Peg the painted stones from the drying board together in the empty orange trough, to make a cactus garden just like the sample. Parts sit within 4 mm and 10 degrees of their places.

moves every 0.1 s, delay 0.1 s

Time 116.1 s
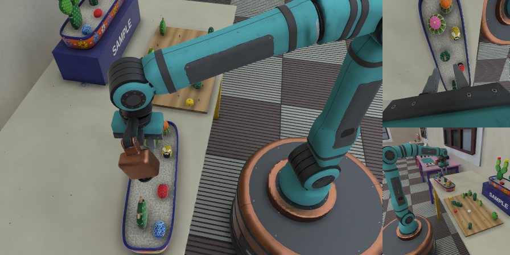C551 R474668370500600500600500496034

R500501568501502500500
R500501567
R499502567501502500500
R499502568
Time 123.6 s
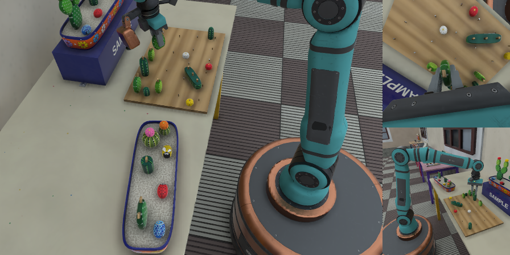C551 R474676485515598511557500418020

R504492435502533493500
R504492434502533493500
R504491434501533493500
R504491433500533493500
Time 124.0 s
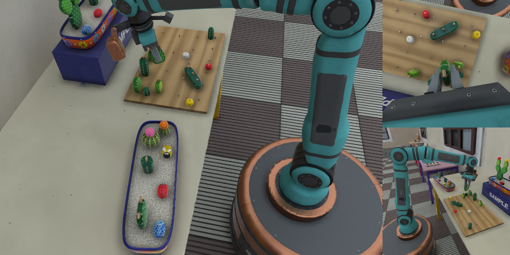C551 R476674461526596506519501402020

R504491433498534493500
R503491432498534492500
R502491432497534493500
R502491432496533493500
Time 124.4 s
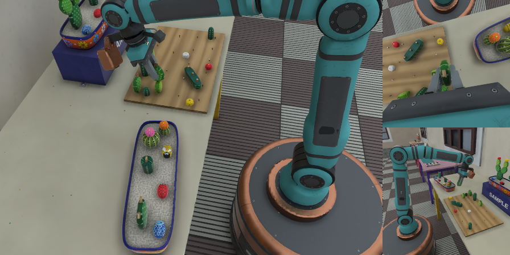C551 R477671434535593491472501404020

R502491432495533494500
R501491432495533494500
R500491432495532495500
R500490433494531495500
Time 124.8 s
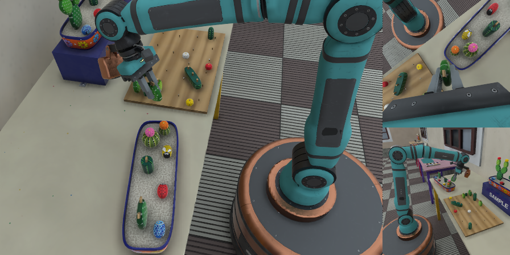C551 R477669412535590474440501420020

R500490433494530496500
R499491433493529497500
R498491433494527498500
R498490433494526499500
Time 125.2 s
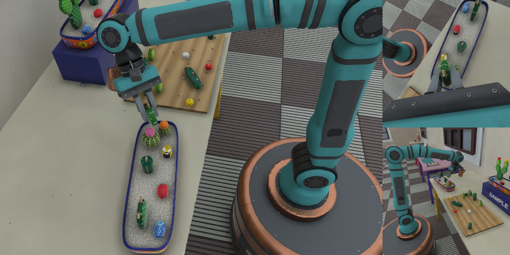C551 R477665384526585455412501452020

R498491434494525499500
R498490434494523499500
R498491435494521500500
R498493437495518500500
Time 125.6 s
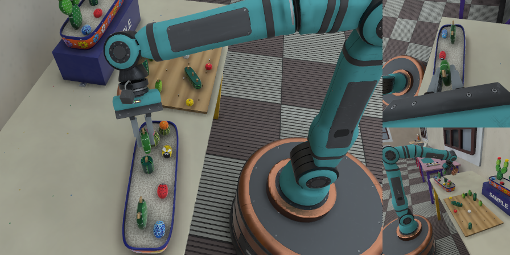C551 R476663360512582444402501480020

R499499446496515501500
R499506458497511501500
R499512474497507501500
R499515487
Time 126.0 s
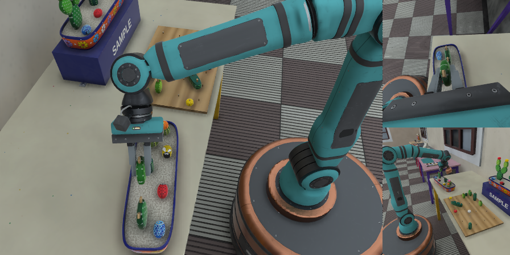C551 R476663343502580440400500497020

R500513495499502500500
R500508497
hold
hold
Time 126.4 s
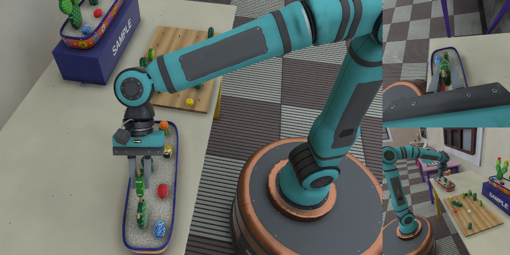C551 R475668338500579438400500500020

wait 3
R501499501
R501499502
hold
hold
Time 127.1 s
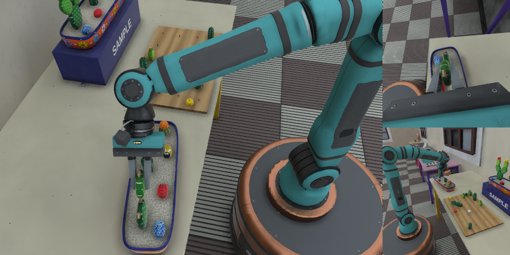C551 R475668339500579438400500500020

hold
R501500500500500501500
R500503499
R500505497
R500506496500500501500
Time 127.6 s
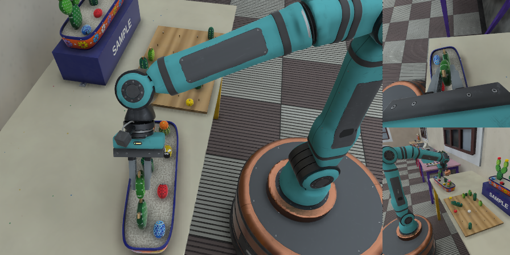C551 R475670338499579439400499500020

R501506495
R501506495
R501504496
R501502498
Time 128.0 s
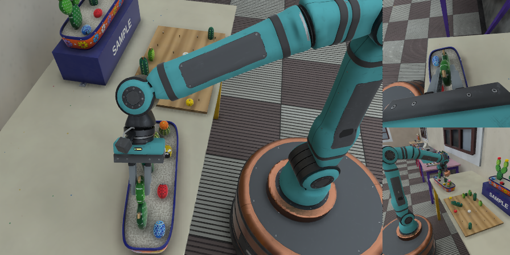C551 R475672336499579439400499500020

hold
R501499501
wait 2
R501499501500500500525
hold
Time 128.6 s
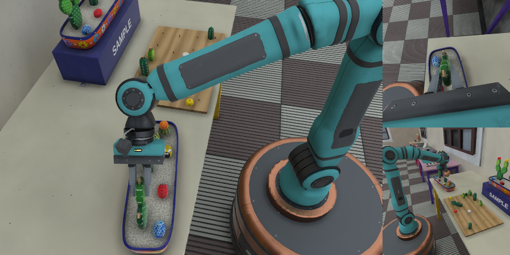C551 R475672336499579438400499500021

hold
hold
R501498500
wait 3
R501489501
R501478501
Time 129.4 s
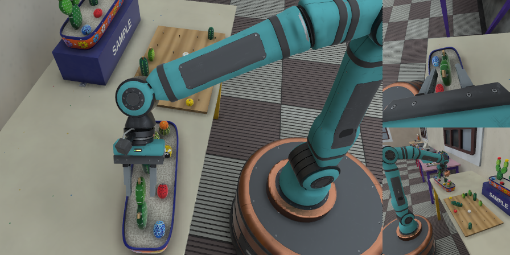C551 R475672336499579438400499500045

R501465501
R502459503501500500500
R504463513502499500500
R507473526503499500500
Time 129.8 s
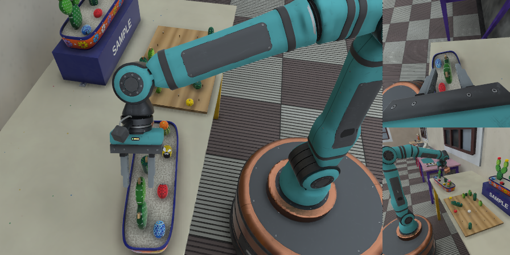C551 R475660337499579439400499500045

R511488543504497500500
R514499555505496500500
R515507562506495500500
R516510564508495500500
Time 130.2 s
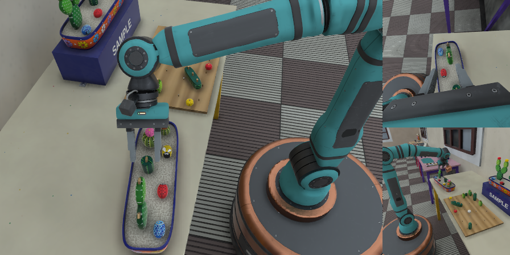C551 R480657356501583444400499496045

R516512565509494501500
R516513565510493501500
R516513566510493501500
R516513566511493501500
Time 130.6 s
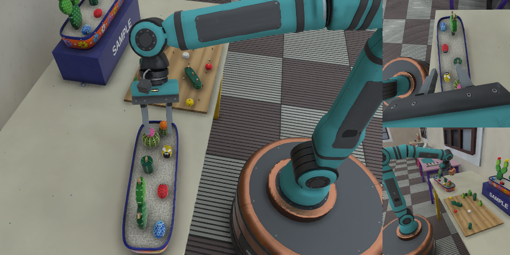C551 R484661376504588452401499489045

R516512566511493501500
R515512565512492502500
R515512565512492502500
R515513566512492502500
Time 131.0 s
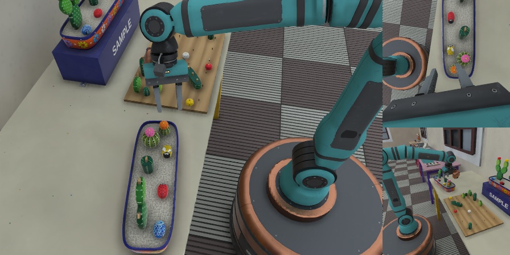C551 R491666403506594466402499479045

R515513566511492502500
R514512566511492503500
R514512566511492503500
R515512566511493503500
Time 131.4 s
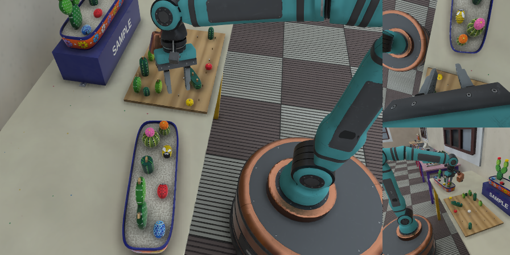C551 R496671427506598479405499469045

R515513565510493503500
R514514564510494504500
R514517563509494504500
R513522561509495503500
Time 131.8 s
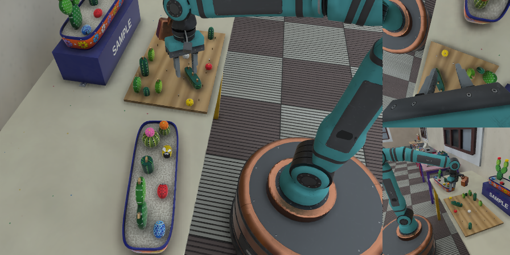C551 R500675448503599489407499463045

R512528554507495502500
R509533544506496502500
R507531529504497502500
R504526515503498501500
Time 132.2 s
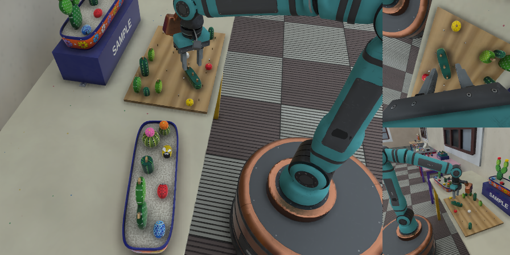C551 R505687468500600498410499457045

R502517505
R500509501
R500504500
hold
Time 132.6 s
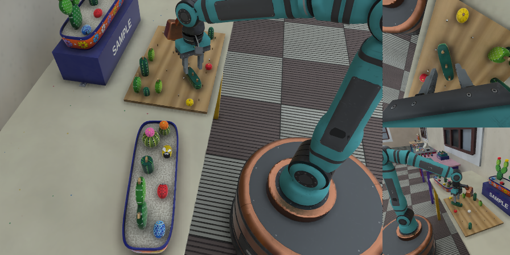C551 R505692469500600499410500456045

hold
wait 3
R501498498
hold
hold
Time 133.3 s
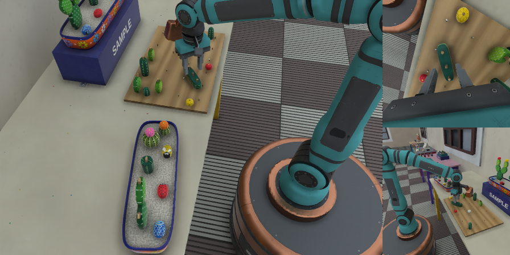C551 R505692469500600499410500456045

R501499499
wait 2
R501511499501500501500
R501521499
R501524499
R500518499501500500500
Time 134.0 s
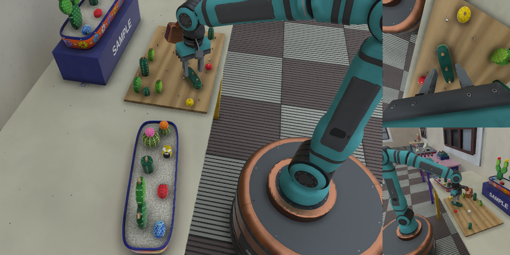C551 R505697469499600500410499456045

R500509499
hold
hold
hold
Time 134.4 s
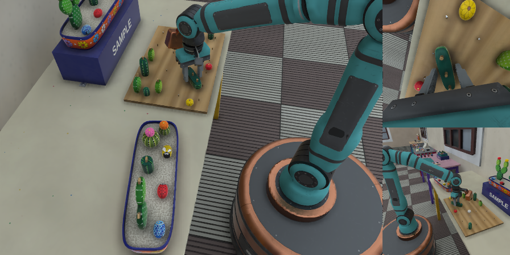C551 R505701469500600501410500456045

R501499500500500500460
R501499500500500500460
R501499500500500500467
hold
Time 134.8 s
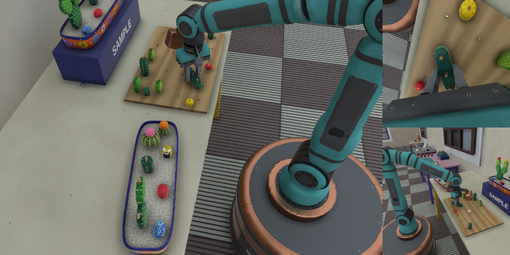C551 R505701469500600500410500456032

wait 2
R501490499
R500479498
R498466491500501500500
R495459481500503500500
R491461466500504500500
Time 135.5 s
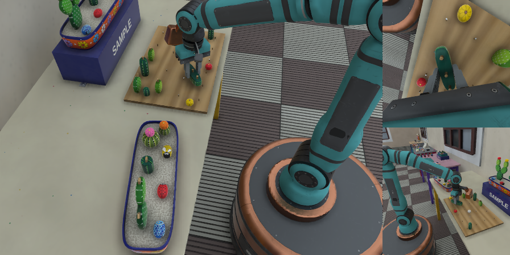C551 R505695468500600500410500457032

R487467453500505500500
R485476444500506500500
R484481441500507500500
R483485440499508500500
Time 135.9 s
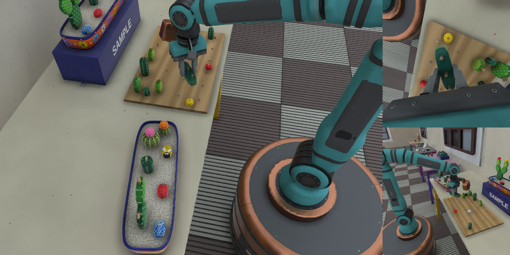C551 R500683453500600501407500462032

R483487440499508501500
R483488439499509501500
R483488439500509500500
R483489439499509500500
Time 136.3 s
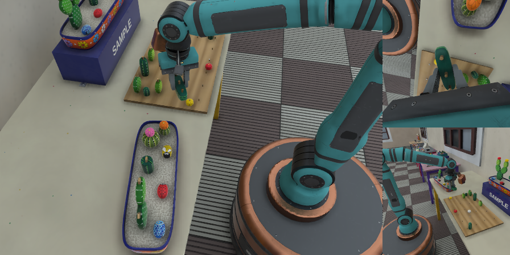C551 R493677428499600501404500474032

R482489439499509500500
R483489439499509500500
R483488439500509500500
R483489440499509500500
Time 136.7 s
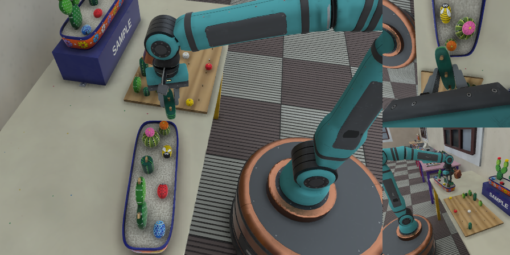C551 R486674406500600501401500485032

R483489440499508501500
R483489440499507500500
R483490440500506500500
R484496443499506500500
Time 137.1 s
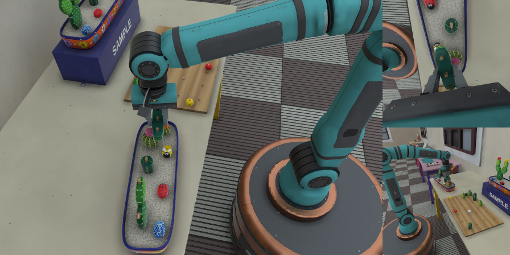C551 R480670385500600501400500495032

R486503449499505500500
R490509465
R494513480500502500500
R498512493
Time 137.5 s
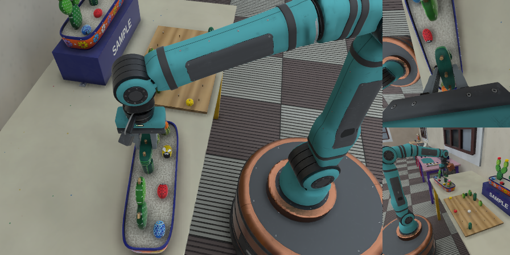C551 R475672368500600501400500500032

R500508498
hold
R501500501
hold
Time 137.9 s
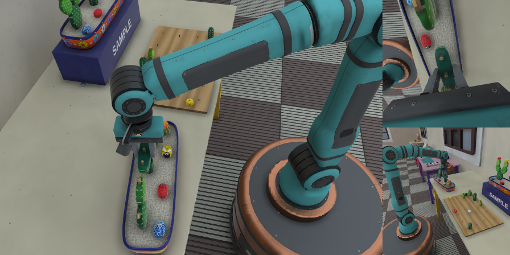C551 R474675367500600501400500501032

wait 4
R501498502
hold
hold
hold
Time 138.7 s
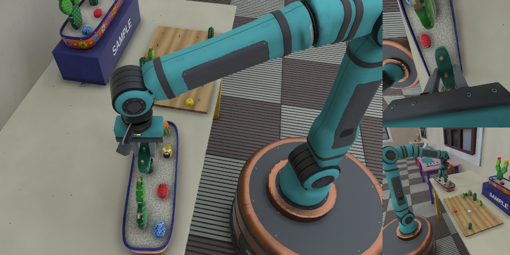C551 R474675367500600501400500501032

R501500500499499501500
R501502500
R501505500499499500500
R501507500
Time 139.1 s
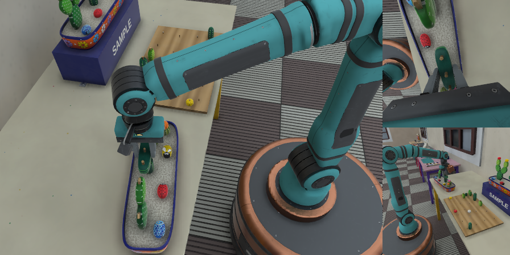C551 R474676367499600500400499500032

R501508500
R501508500
R501506500
R501504500
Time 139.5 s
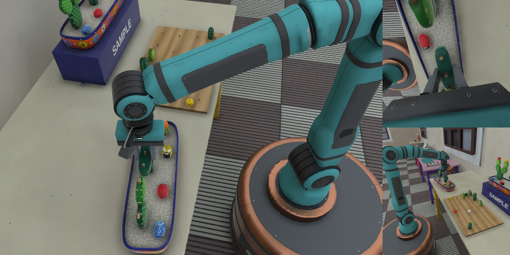C551 R474680367500600500400500500032

R501500501
R501499501
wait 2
R501499501500500501512
hold
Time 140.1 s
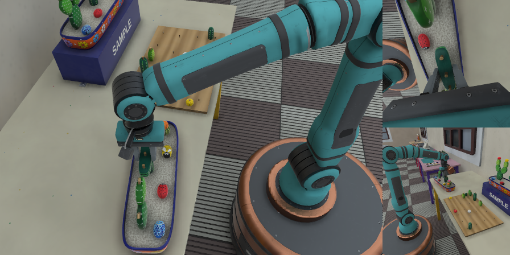C551 R474680367500600500400500500033

hold
R501499500
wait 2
R501489500
R501480502
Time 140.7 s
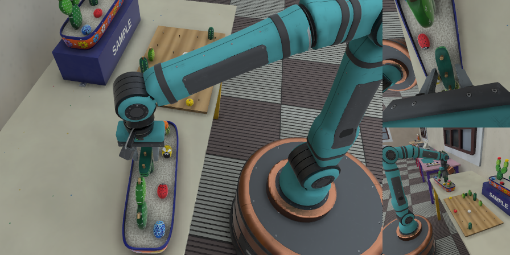C551 R474680367499600500400499500044

R503472508500499500500
R506472517500497500500
R510478533500496500500
R515487547500495500500
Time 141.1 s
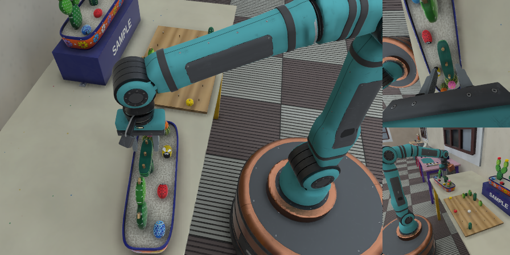C551 R476670372499600500400499497044

R518495557500493500500
R518500560500492500500
R518502561500491500500
R518504562501491500500
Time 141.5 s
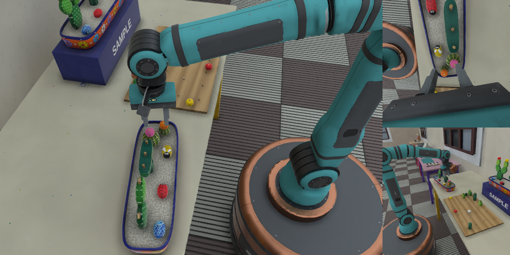C551 R482669393499600499401499487044

R519503562501490500500
R519503562501489500500
R518503561501489500500
R518503561501488500500
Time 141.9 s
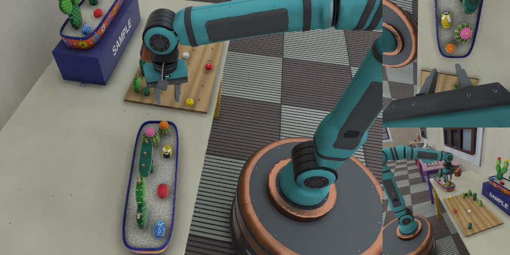C551 R489671416499600499403499474044

R518503561501488500500
R519503561501487500500
R518503561501487500500
R518504561501487500500
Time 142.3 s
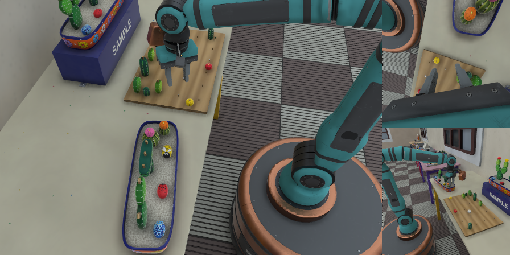C551 R495672438499600499409499459044

R518504562501487500500
R518503562501487500500
R518503562501487500500
R518503561501487500500
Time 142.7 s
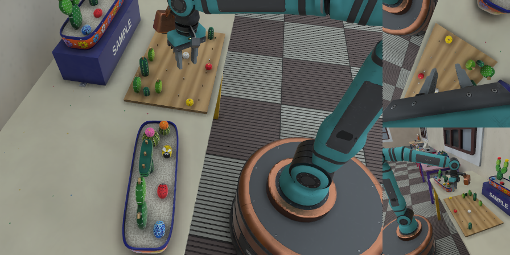C551 R502673460499600499417499445044

R518504561501487499500
R518503561501488499500
R518503561501488500500
R518503561501488500500
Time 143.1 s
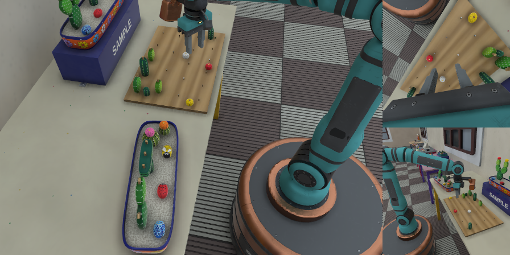C551 R508675482500600499426499432044

R519504561501488500500
R518503562501489500500
R518503561501490500500
R518504561501491499500
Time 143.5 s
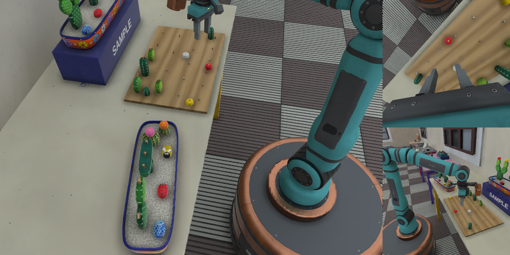C551 R514676502499600499435499424044

R518506560501491499500
R517509559500492500500
R516515553500493500500
R514520545501494500500
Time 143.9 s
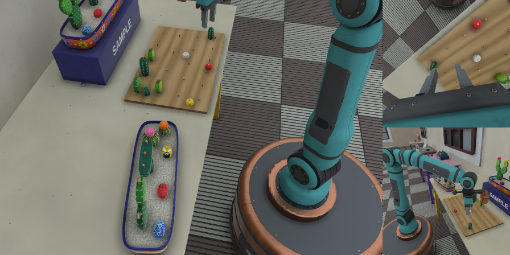C551 R521680526500600498445498417044

R509522529
R505520515501497500500
R502514504
R501508501
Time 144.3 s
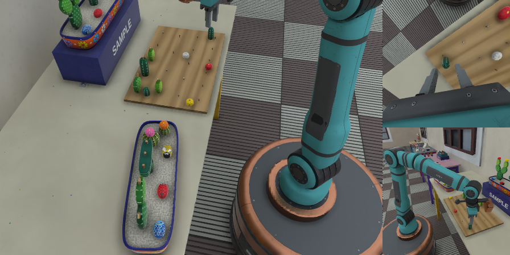C551 R523688534500600499449499414044

hold
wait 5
R501498498
hold
hold
